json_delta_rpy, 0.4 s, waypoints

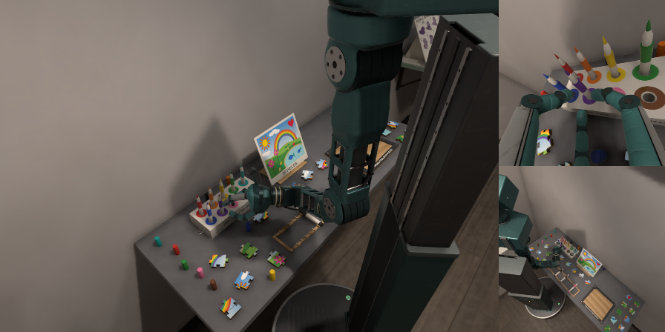R 398 -151 92, 88 -10 -46, -46 -41 -79, 34, tips 0 -25 152, 22 13 152, -22 13 153. Base. Camera 204 564 873, 12 -76 -64, -99 -11 -7

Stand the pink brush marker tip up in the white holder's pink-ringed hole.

{"arm": {"position": {"x": -137.7, "y": -61.9, "z": 6.1}, "rotation": {"roll": 5.0, "pitch": 12.3, "yaw": -3.3}, "grip": 0.20, "thumb": {"thumb_x": 0.0, "thumb_y": 2.5, "thumb_z": -0.5}, "index": {"index_x": -2.2, "index_y": -1.1, "index_z": 0.0}, "middle": {"middle_x": 2.1, "middle_y": -1.0, "middle_z": 0.0}}, "base": {"forward": 0.3, "left": 0.0, "turn_left": 0.0}}
